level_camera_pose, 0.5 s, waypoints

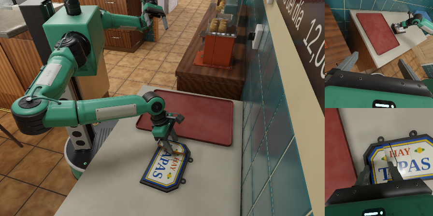R 34 656 555, 35 93 -12, -36 1 -93, 51. L -30 393 1184, 26 63 -74, -78 -32 -54, 110. Camera 702, -1 64 77, 100 1 0
R508664389535593488464501407051 L493598546526563426422468446110

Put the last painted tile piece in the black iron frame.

R511667391532594487463500407041 L493598546526562426422468446110
